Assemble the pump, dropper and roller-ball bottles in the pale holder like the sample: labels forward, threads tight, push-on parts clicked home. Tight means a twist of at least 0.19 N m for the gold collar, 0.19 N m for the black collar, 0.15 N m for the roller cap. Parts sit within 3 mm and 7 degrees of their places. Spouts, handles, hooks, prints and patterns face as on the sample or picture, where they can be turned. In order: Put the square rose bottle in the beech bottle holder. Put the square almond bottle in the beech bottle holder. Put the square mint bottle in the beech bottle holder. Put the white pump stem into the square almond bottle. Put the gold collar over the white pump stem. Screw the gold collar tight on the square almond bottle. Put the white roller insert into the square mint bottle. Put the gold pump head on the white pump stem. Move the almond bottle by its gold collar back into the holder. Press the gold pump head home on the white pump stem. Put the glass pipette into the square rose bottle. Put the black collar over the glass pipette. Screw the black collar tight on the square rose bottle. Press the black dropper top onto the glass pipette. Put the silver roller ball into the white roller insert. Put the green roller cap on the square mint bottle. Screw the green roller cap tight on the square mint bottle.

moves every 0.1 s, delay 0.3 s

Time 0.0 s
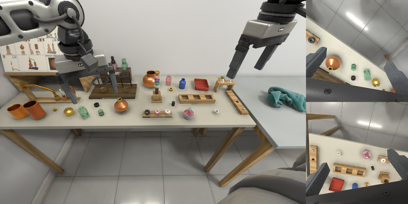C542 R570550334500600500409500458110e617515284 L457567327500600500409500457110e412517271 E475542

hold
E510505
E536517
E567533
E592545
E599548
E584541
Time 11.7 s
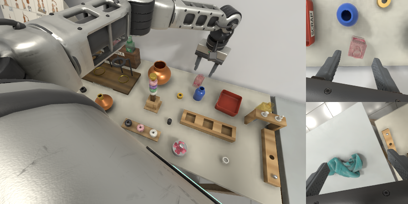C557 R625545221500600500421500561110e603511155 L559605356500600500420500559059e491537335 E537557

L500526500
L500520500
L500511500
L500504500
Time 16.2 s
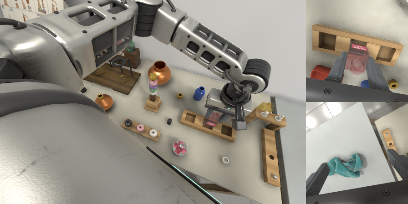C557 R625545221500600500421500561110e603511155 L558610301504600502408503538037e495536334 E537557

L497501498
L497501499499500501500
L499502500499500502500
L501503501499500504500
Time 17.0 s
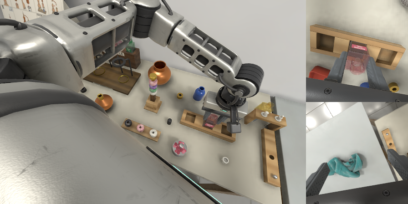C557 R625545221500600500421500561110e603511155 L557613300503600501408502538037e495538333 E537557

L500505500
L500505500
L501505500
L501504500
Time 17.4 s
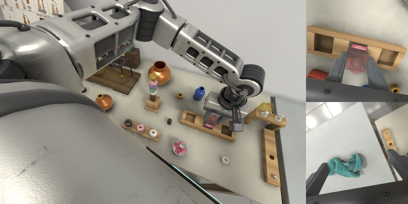C557 R625545221500600500421500561110e603511155 L558615301500600500408500538037e496539332 E537557

hold
hold
R500510501e498499498
R500521500e496499496
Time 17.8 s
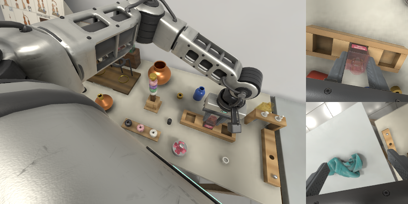C557 R625545221500600500421500561110e603511156 L558616301500600500408500538037e497540332 E537557

R500531499e495501494
R500537500
R500532500
R500522500e500505498
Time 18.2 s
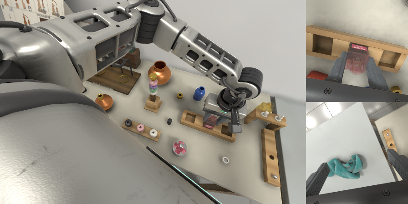C557 R625553221500600500421500561110e602511154 L558616301500600500408500538037e497540332 E537557

R500511500
hold
hold
R500500500
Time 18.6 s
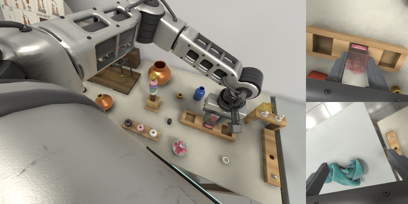C557 R625563221500600500421500561110e601513153 L558616301500600500408500538037e497540332 E537557

hold
Re503509501
Re505518500
Re505518501
Re504514501
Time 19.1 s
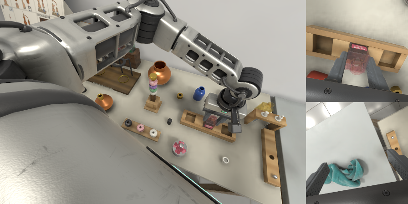C557 R625563221500600500421500561110e602514153 L558616301500600500408500538037e497540332 E537557

Re504513502
hold
Re503509502
hold
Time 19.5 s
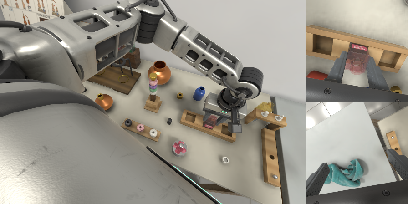C557 R625564221500600500421500561110e604521153 L558616301500600500408500538037e497540332 E537557

Re503508502
hold
hold
hold
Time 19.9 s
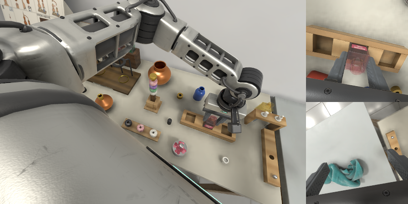C557 R625564221500600500421500561110e604524154 L558616301500600500408500538037e497540332 E537557

L500500500
hold
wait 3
R500504510500508500500 L500500500500500500511
R499508521500517500500 L500498500
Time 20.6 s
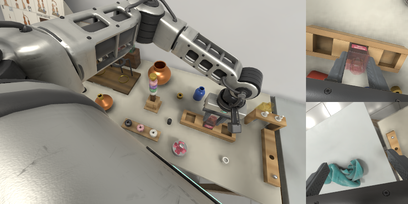C557 R625564221500600500421500561110e604525154 L558616301500600500408500538037e497540332 E537557

R498512533500526500500 L500489500
R498514541500533500500 L498477502
R498516545500537500500 L490470511500498500500
R498516546500537500460 L481469522500496500500
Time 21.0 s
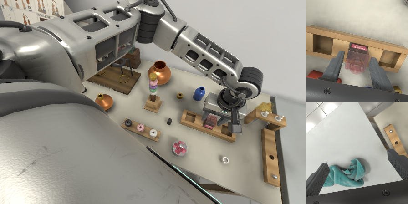C557 R624567229500600500437500577110e610529161 L558614301500600500408500538048e496539332 E537557

R497516545500537499460 L473475532500494500500
R497516545500538499460 L468482538500493501500
R497516545501538500488e507509542 L465487540500493501500
R498516545501537500500e505504540 L464489540500493500500
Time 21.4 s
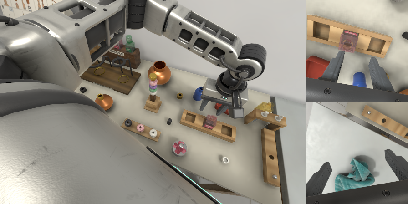C557 R624574249500600500487500599071e618540180 L550602309501600500406501533048e486531338 E537557

R498516545500537499500 L461491538500493500500
R498517545500537500500 L458492536500493501500
R498518545501537500500 L456492532500493501500
R498519544501537499500 L454493528500493500512
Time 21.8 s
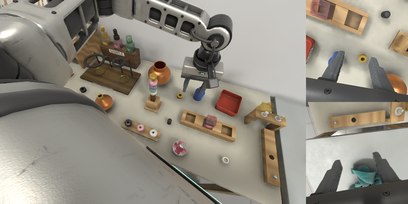C557 R623582271500600499548501588059e621544199 L532596329500600500402500521048e465528343 E537557

R498520543501537499500 L451494524500493500500e450496492
R498521543501538500500 L449495522500493500500e451497488
R498523542501538500500 L448495519500493500500e451500484
R498525541500537499500 L447496516500493501500
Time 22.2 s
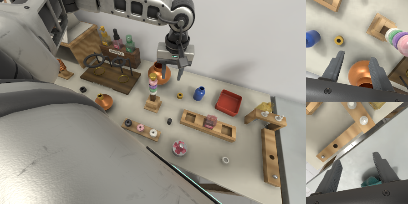C557 R622589288500600499584500555059e618549218 L514594339500600500401500512060e443527341 E537557

R499525540500536499500 L447497513500493501500
R499524538501535500500 L447497512500493500500
R499519530501528500500 L446498511500493500500
R500513521501519499500 L445499509500493501500
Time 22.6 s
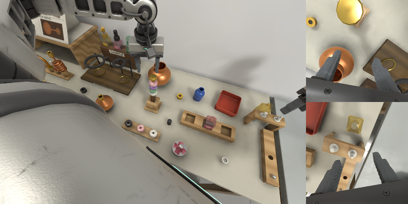C557 R621601306500600499600500502059e609552236 L491593347500600500400500502060e421529333 E537557

R501506511501510499500 L445500506500493501500e464508465
R501502503 L445501503500493500500e467509461
L446503500500493500500e472510459
L446505497500493501500
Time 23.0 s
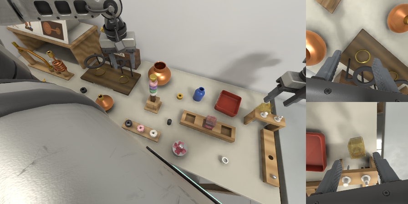C557 R621606316500600499596500471059e602551246 L464591351500600500401500490060e403530318 E537557

L446507494500494501500
L446509491500493501500
L447510487500493500500e484506455
L448512484500493500500e488506456
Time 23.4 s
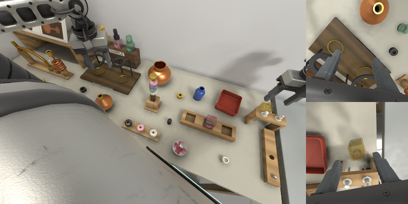C557 R621605316500600500596500471059e603552246 L444593350500600500402500481060e391533300 E537557

L450514482500493500500e491504457
L452515479500493501500e494502459
L453516477500493501500e497503461
L456515478500493500500e499502464
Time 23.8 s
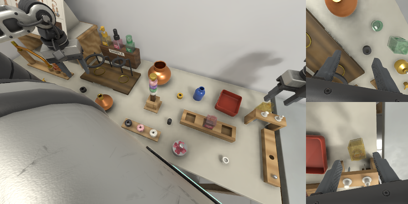C557 R621606316500600500596500472059e603552246 L418599342501600500405501469060e386536280 E537557

L465512482500495500500e500499472
L476509487500496501500e501501483
L488504494e501501493
L496501498
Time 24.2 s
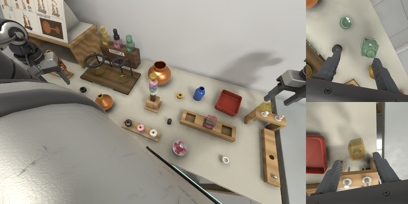C557 R621605316500600500596500472059e603552246 L401605333500600500408500461060e385536265 E537557

hold
hold
R500509500
R500518500
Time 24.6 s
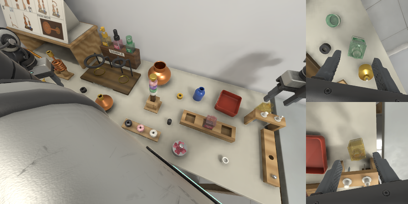C557 R621606316500600500596500472059e603552246 L399606332500600501408500460060e385537263 E537557

R500525500
R501525501
R500520500
R500512500
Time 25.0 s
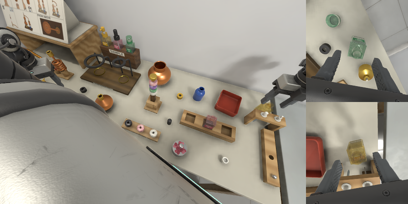C557 R621613316500600500596500472059e601554247 L399606332500600501408500460060e385537263 E537557

hold
hold
R500500500500500500472
hold
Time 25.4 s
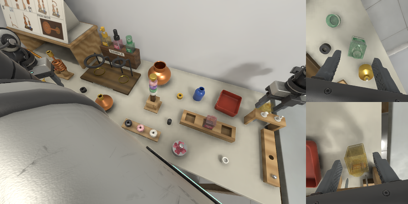C557 R621619316500600500596500472059e599556248 L399606332500600500408500460060e385537263 E537557

hold
hold
hold
R500500500500500500494
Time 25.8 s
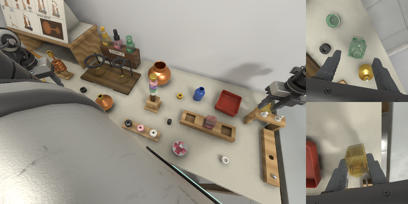C557 R621619316500600500596500472036e599556248 L399606332500600500408500460060e385537263 E537557

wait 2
R498488501
R494476503
R483467511500501500500
R470466517500502500500
R460468519
R457472515500501500500e490497512
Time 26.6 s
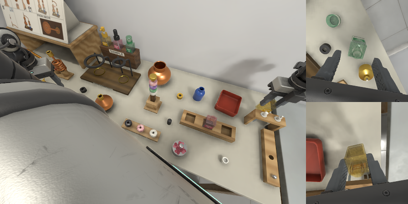C557 R616608319500600500596500471036e600553248 L399606332500600501408500460060e385537263 E537557

R453477508500502501500
R450482500500502501500
R449485493500502500500
R448488489e498504500
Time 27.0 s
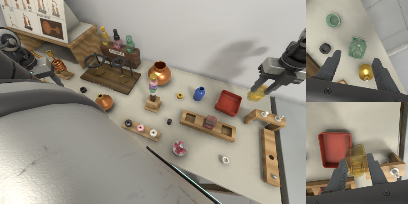C557 R596596324500600500595500468036e597551253 L399606332500600500408500460060e385537263 E537557

R448491486499501501500e502495500
R449492483499502501500e504489501
R449495481e503487502
R449500481500502501500e499489505
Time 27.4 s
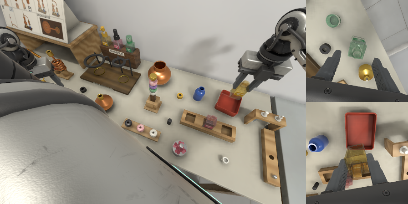C557 R576592320500600500594500467036e596552253 L399606332500600500408500460060e385537263 E537557

R450508482
R453517483500502500500
R462529485
R472537489500501501500
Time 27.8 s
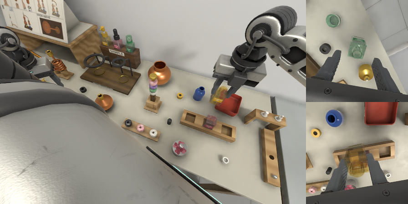C557 R554592313500600500593500464036e596549255 L399606332500600500408500460060e385537263 E537557

R484533494500501501500
R494523498
R499513500
R500507500
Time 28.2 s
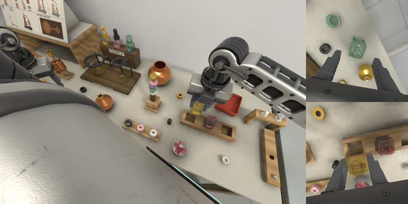C557 R541606308500600500592500462036e591557255 L399606332500600500408500460060e385537263 E537557

R500503500
hold
hold
R500500500
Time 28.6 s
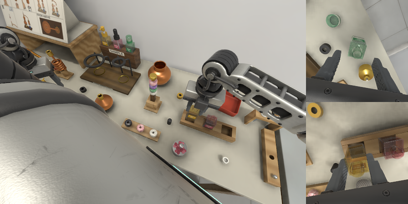C557 R541609308500600500592500462036e590558255 L399606332500600500408500460060e385537263 E537557

R500502500502501501500
R500504500505501502500
R500505499505500503500
R501504499
R500502499501500500500
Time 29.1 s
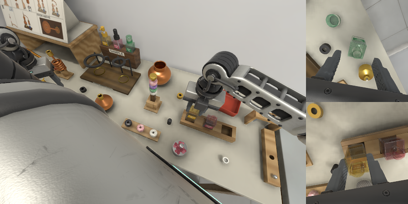C557 R541610308498600504592503461036e592559253 L399606332500600500408500460060e385537263 E537557

R501501498
R502501497
R501502498498500500500
R500503500497500499500
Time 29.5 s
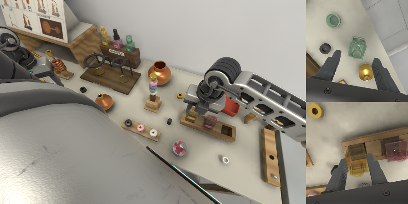C557 R542612307497600507592505461036e593560252 L399606332500600500408500460060e385537263 E537557

R499504502496500498500
R499504502496500498500
R498503502497500499500
R499504502
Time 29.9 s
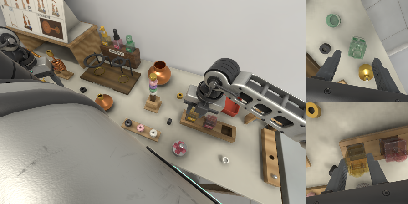C557 R542613307499600503592502461036e592560253 L399606332500600500408500460060e385537263 E537557

R500505501
R500506500
R500506500
R500505500
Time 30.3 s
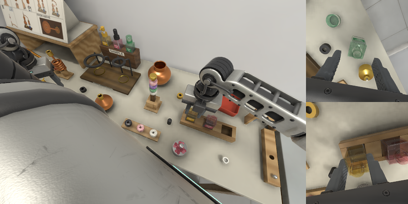C557 R541615308500600500592500461036e590561254 L399606332500600500408500460060e385537263 E537557

hold
hold
R500500500
hold
hold
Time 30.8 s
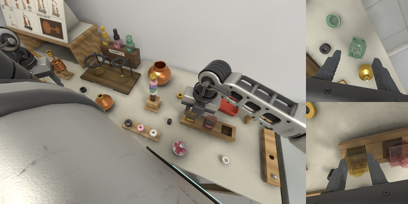C557 R541616308500600500592500461036e589561254 L399606332500600500408500460060e385537263 E537557

hold
R500500500500500500511 L500509500
R500499500 L500518500499501500500
R500491500 L500524501
R500482500 L500525501e501509506
R500478500 L500519500e501509503
R500480500 L500511500e500503501
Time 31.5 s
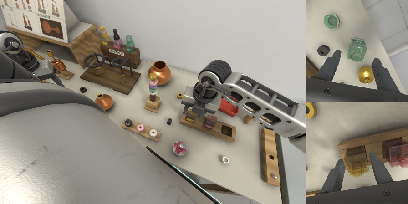C557 R541615308500600500592500461047e590561254 L399612333500600499408499461060e385537265 E537557

R500488500 L500505499
L500501500
hold
L500500500500500500472
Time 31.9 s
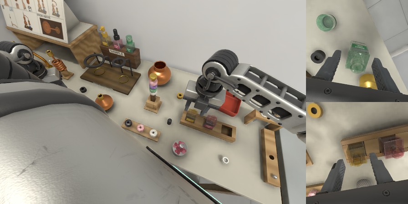C557 R541607308500600500592500461047e591557255 L399618332500600500408500461060e385540266 E537557

hold
hold
hold
hold
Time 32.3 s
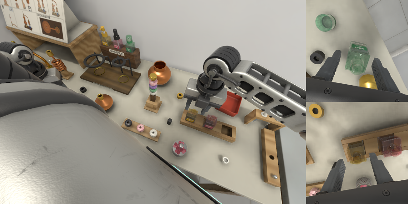C557 R541607308500600500592500461047e591557255 L399618333500600500408500461036e385540266 E537557

L500500500500500500494
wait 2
R510497498 L502489501
R522494495 L506476503500501500500
R535491492 L517467507500503500500e499494503
R543490490 L528463512500505500500e499496511
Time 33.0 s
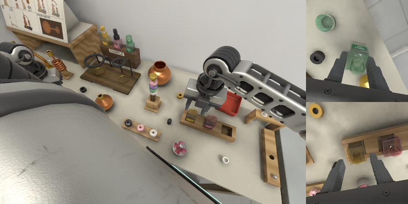C557 R543607307500600500592500461047e592557254 L399616333500600500408500461036e385539266 E537557

R548489489 L534463515500505500500e499496518
R549489489 L536464515500505500500e500497523
R548489488 L537464516500505499500
R548490488 L537465517500505499500
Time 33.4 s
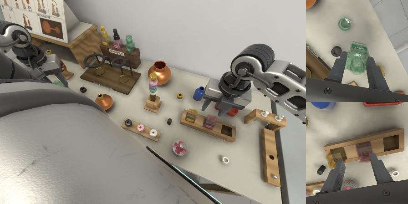C557 R563601302500600500592500461047e603554245 L412599338499600500406499467036e385537270 E537557

R549491489 L538466515500505500500
R549491489 L539467514500505500500
R549492489 L541468511500505500500
R548493489 L543470509500505500500
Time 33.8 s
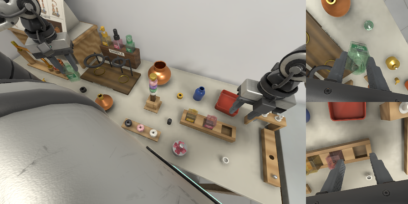C557 R581598298500600500592501461047e612550233 L426586344500600500404500473036e386535284 E537557

R549494489 L545473505500505500500
R549496488 L547476501500505500500
R549499488 L548480496500505499500
R549500489 L549483492500506499500
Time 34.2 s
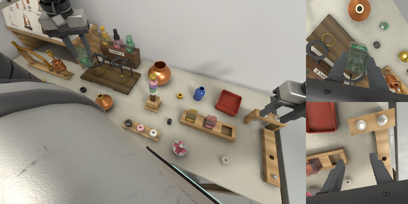C557 R603595293500600500592500461047e617546222 L445573348500600500402500481036e392532301 E537557

R548502489 L550486489500506500500
R546504489 L550490486500505500500
R536504491 L550494482500505500500
R524503494 L549496479500505499500e535489529
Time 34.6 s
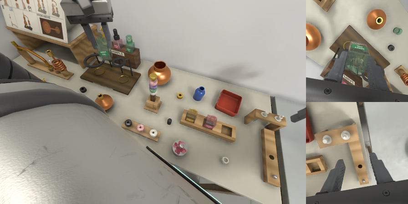C557 R624594288499600500592501461047e619544216 L466565345500600500401500489036e402529317 E537557

R512502498 L548498478499505499500e538486527
L548499478500505499500e541486525
R500500500 L548499477500505500500
L547499476500505500500
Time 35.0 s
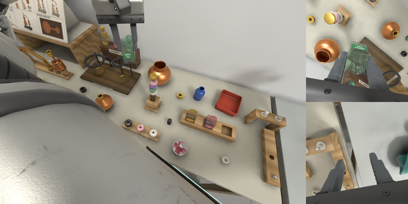C557 R636596285500600500592500461047e619544215 L490563335500600500400500498036e418524331 E537557

L548499477499505499500
L548499477499505499500
L548499477500505500500
L548499477500505499500e553491504
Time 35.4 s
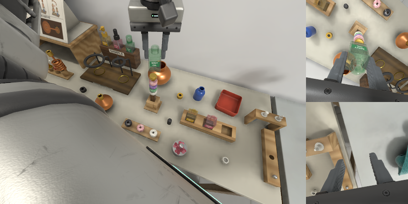C557 R636596285500600500592500461047e619544215 L509563325500600500400500504036e439519340 E537557

L548499477500505499500e553491499
L548499477500506499500e553493495
L548500477500506500500
L548502477500505500500
